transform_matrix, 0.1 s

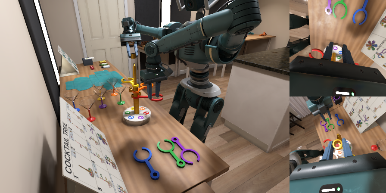R 419 -44 373, 18 69 -70, 97 -25 -1, 27. L 422 188 235, 0 -2 -100, 100 0 0, 28. Base. Camera 741 766 566, -38 -80 -46, -90 44 -2
right matrix: 0.184 0.967 0.177 0.419 0.680 -0.255 0.688 -0.044 0.710 -0.006 -0.704 0.373; gripper: 0.027
left matrix: -0.003 1.000 -0.001 0.422 1.000 0.003 -0.021 0.188 -0.021 -0.002 -1.000 0.235; gripper: 0.028
base: 0.000 0.000 0.000

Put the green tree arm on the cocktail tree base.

right matrix: 0.183 0.967 0.177 0.419 0.679 -0.255 0.688 -0.044 0.711 -0.006 -0.703 0.372; gripper: 0.000
left matrix: -0.003 1.000 0.004 0.419 1.000 0.003 -0.010 0.228 -0.010 0.004 -1.000 0.190
